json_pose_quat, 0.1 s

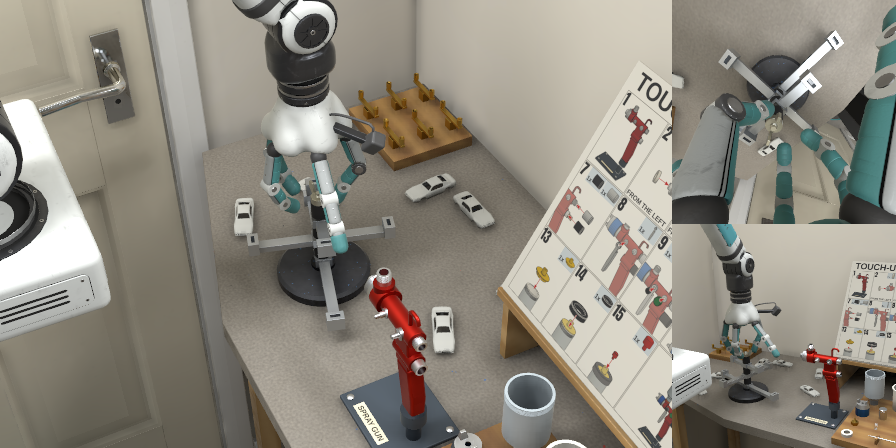R 444 8 148, 0 0 -100, -91 42 0, 41, tips 0 -30 148, 112 -36 129, 16 22 147, -16 23 147, -113 -36 129. Base. Camera 68 -989 1030, 28 70 -66, 91 -41 -4
{"arm": {"position": [0.444, 0.008, 0.148], "rotation": [0.002, -0.538, 0.843, -0.001], "gripper": 0.041, "thumb": [0.000, -0.030, 0.148], "index": [0.112, -0.036, 0.129], "middle": [0.016, 0.022, 0.147], "ring": [-0.016, 0.023, 0.147], "little": [-0.113, -0.036, 0.129]}, "base": [0.000, 0.000, 0.000]}

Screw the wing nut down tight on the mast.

{"arm": {"position": [0.453, 0.013, 0.142], "rotation": [0.001, -0.537, 0.843, -0.001], "gripper": 0.040, "thumb": [0.000, -0.028, 0.147], "index": [0.112, -0.036, 0.130], "middle": [0.017, 0.023, 0.147], "ring": [-0.017, 0.023, 0.146]}}
